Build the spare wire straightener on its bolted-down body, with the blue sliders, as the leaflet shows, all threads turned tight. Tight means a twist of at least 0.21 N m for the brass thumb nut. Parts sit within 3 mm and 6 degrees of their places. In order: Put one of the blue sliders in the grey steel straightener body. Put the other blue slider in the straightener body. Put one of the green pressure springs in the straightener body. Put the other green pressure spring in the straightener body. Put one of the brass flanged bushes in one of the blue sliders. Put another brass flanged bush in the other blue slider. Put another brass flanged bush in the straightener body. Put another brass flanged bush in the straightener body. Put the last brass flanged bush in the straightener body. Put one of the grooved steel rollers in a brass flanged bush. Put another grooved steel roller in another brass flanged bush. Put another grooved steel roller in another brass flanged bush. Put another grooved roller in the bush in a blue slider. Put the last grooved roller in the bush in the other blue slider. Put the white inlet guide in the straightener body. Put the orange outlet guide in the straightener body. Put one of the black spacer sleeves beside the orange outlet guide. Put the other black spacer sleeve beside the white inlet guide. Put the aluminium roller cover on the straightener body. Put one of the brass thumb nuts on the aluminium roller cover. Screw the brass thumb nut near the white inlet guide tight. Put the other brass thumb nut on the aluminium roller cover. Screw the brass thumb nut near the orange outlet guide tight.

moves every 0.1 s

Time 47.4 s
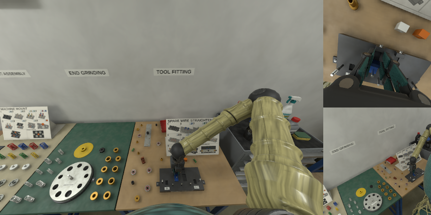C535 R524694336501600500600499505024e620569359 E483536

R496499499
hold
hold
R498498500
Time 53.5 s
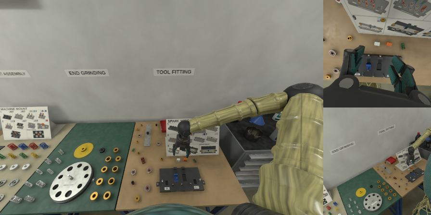C535 R533667356500600499598500478082e640555341 E483536

R518460541501516499530
R519461541501516499500
R519461542500516500500
R518460542500516500500e508494488
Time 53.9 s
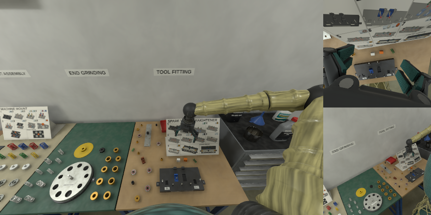C535 R542649374500600499590500455112e648552332 E483536

R518460541501516499500e506494491
R519460541501515499500e502492494
R519461541500515499500e500490496
R519463542500516499500e498490499
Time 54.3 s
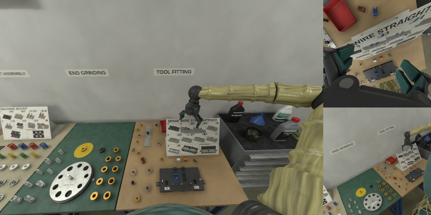C535 R551631393500600500576500436112e650549328 E483536

R518469541501515499500
R517478539501513499500
R515488535501511499500
R513494530501509499500
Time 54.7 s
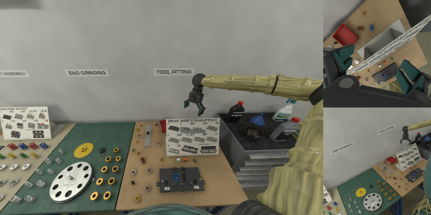C535 R559621410500600500562500421112e647545330 E483536

R510497522501507500500
R506498514501504500500
R504497508500502500500
R501497504500501499500
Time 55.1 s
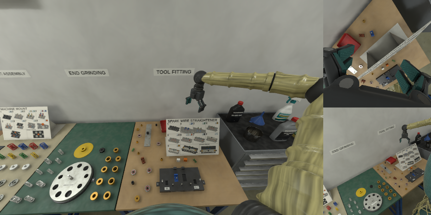C535 R562620417500600500556500417112e645544332 E483536

R500499501
R499502500
R499502499
R500501499
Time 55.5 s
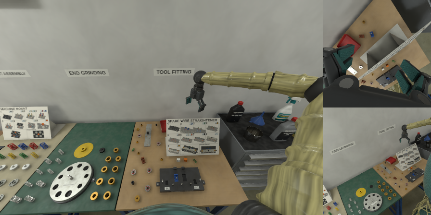C535 R562620418501600500555500417112e645543332 E483536

Re502506500
R499500499
hold
hold
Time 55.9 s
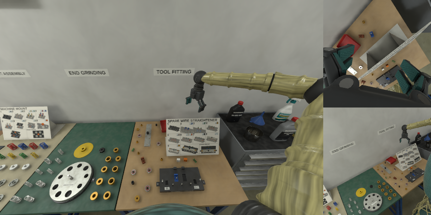C535 R562620418501600500555500417112e645545332 E483536

hold
hold
R499499499
R498499499
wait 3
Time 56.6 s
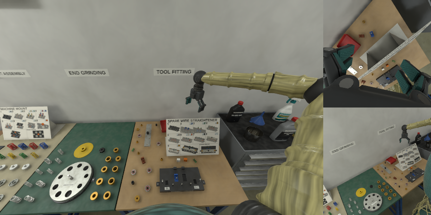C535 R562620417501600500555500417112e645544332 E483536

R500495500
R500491500500500501500
R499495501499498502500
R499503502498495503500
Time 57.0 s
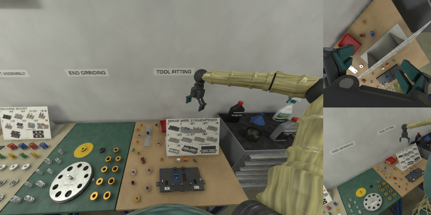C535 R562618418499600500556500417112e645544332 E483536

R499514505497491504500
R500524508495487506460
R500535511492482508460
R500543514490478509460e486520522
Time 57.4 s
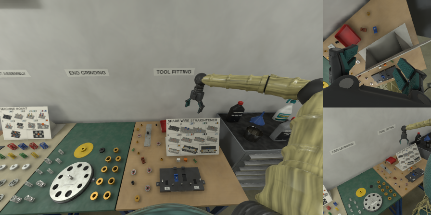C535 R562628421491599490572500430089e643548336 E483536

R499550515488476509460e478522529
R499556515487476509472e471523533
R500558513489479507500e470526532
R500558510491483505500e471530529
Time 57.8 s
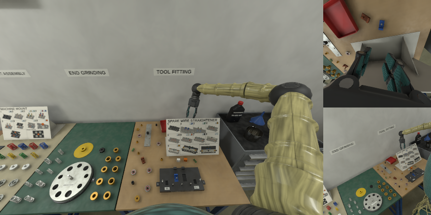C535 R562649427486594470590499456042e631559350 E483536

R500557506494488503500e475528523
R500555503497493501500e480525517
R500546501499497500500e487522511
R500537500
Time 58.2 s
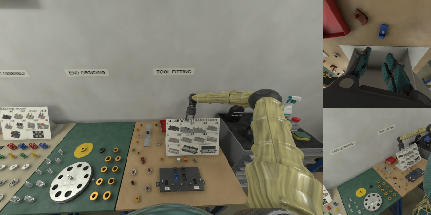C535 R562677430488590458596500472042e621571358 E483536

R500527499
R499519499
R499512500
R499507500
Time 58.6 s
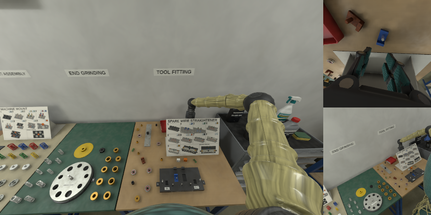C535 R562687430488590459596500472042e619575360 E483536

R500504499
R500503499
R500502499
hold
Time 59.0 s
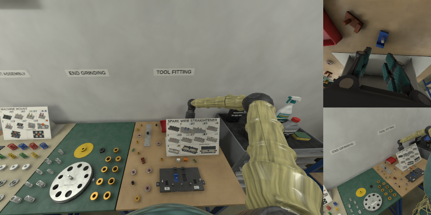C535 R562688430488591459596500471042e618576361 E483536

R499500499
hold
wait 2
R500503500
R500507500
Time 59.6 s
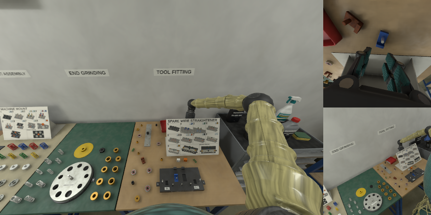C535 R562689430488591459596500471042e618576361 E483536

R499510499
R499511499
R499512500
R499511500e500510500
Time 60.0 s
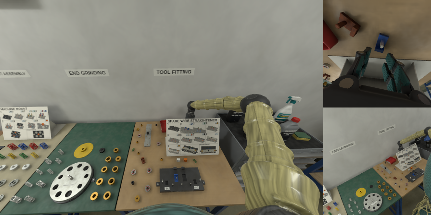C535 R562694430488590459596500471042e616579362 E483536

R499508499e502509500
R500505499e500503500
hold
R499500500
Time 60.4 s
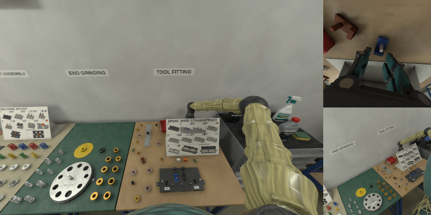C535 R562697430488591459596500471042e616581362 E483536

R499500500501500500471
hold
R500499499500500500500
hold
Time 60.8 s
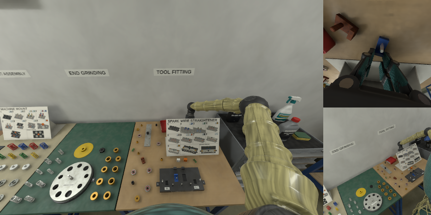C535 R562697430488591460596500471023e617581362 E483536

hold
hold
R499494500
R499488500
R499477499
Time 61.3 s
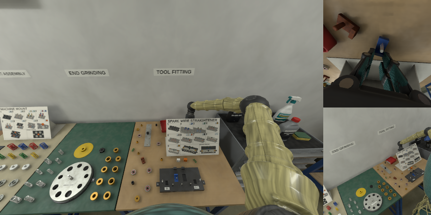C535 R562695430488591460596500471023e617579361 E483536

R500466499
R500454499e512480492
R500446499e513477490
R499441499e512476490
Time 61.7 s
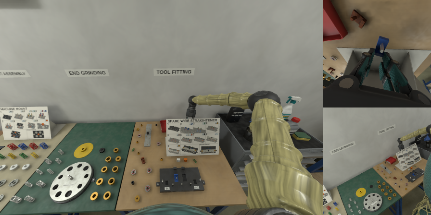C535 R563676430488591460596500471023e622570358 E483536

R499439499e510474490
R499438500e507475492
R498438499e507477491
R498438498499498500500e506478491
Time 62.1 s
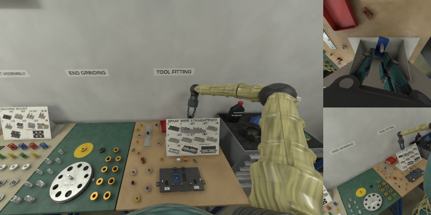C535 R562650429488591460596500471023e627559353 E483536

R497439495499495500500e504477491
R493446488499488500500e501478493
R488455480499480500500e499481495
R485470473499472499500e497484497
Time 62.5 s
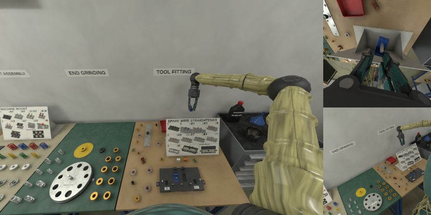C535 R560626424494591459599501488023e628550350 E483536

R483482469500467499500e495488500
R481492468499465499500e495492501
R481497467499464500500e495492501
R482500467499464500500e496494501
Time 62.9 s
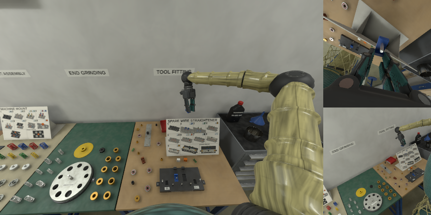C535 R554622413514591461594500533023e627545349 E483536

R483501468500465500500e496495501
R483503470500465500500e496495501
R483505471499465500500e496496502
R484509474499466500500e497498502
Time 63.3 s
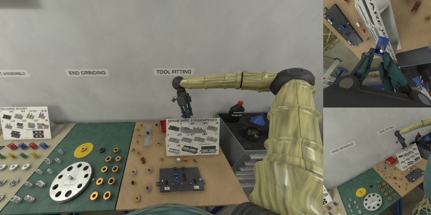C535 R546623397535591476558500581023e625544350 E483536

R486514476500466500500e497500502
R488518478500465500500e498502502
R489521480500465500500e499503502
R489525482500466500500e499506503
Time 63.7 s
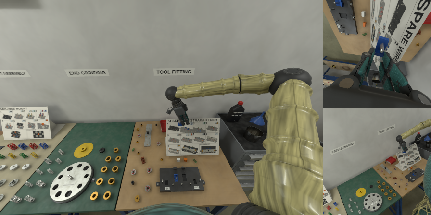C535 R540631388543590497508500600023e624544351 E483536

R490529484500466500500e500509503
R491531486500465500500e502511502
R491532486500465501500e504512501
R491533486500465501500e506512500
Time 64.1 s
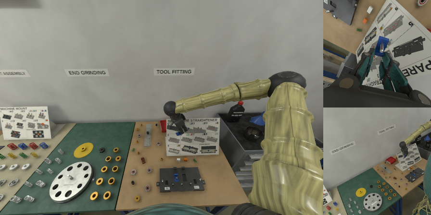C535 R537643382540590517462500593023e624548352 E483536

R491533486500465500500e507512500
R491532486500466500500e507514499
R491532486500466501500e510515497
R491533486500465501500e511515496
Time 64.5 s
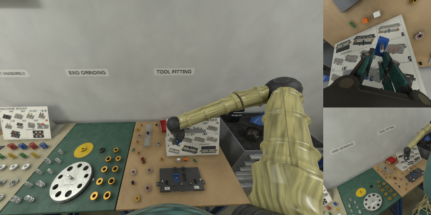C535 R532660375524590536416500555023e626554352 E483536

R492532486500466500500e511516496
R493528487499470500500
R494523489499476501500
R495517492500482501500
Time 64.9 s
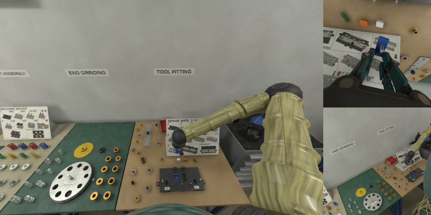C535 R529672370506590543401501512023e629560351 E483536

R496513495500486500500
R498509497500491500500
R499505498500495500500
R499502498499497500500
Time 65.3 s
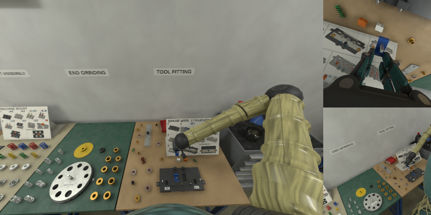C535 R528677368499590543400501497023e630561351 E483536

hold
R500499500500500500500
hold
B499500500
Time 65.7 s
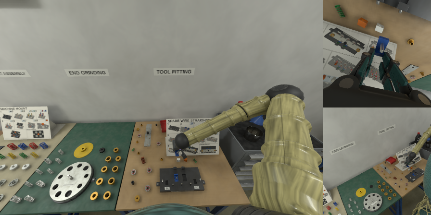C535 R528677368498590543400500495023e631561351 E483536

B491500500
B477500500
B464500500
B454500501
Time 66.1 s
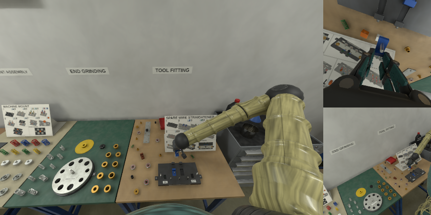C535 R528677368498590543400500496023e629561353 E483536

B448500501
B448500500
B454500500
B466500500
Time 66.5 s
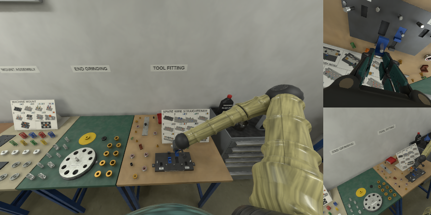C535 R528676368498590543400500496023e630561353 E483536

B482500500
hold
hold
hold
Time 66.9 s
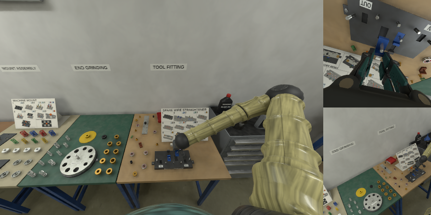C535 R528677368499590543400501496023e631561350 E483536

hold
hold
hold
hold
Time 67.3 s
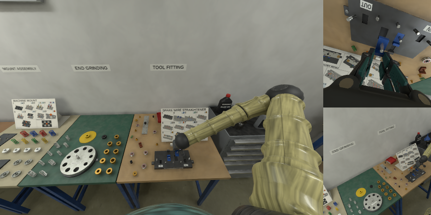C535 R528677368498590543400500496023e631561351 E483536

hold
hold
hold
R499503500
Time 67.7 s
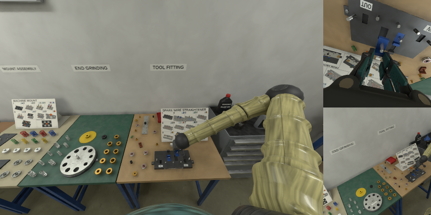C535 R528677368498590543400500496023e630561351 E483536

R499509500
R500516500
R500520500
R499519500
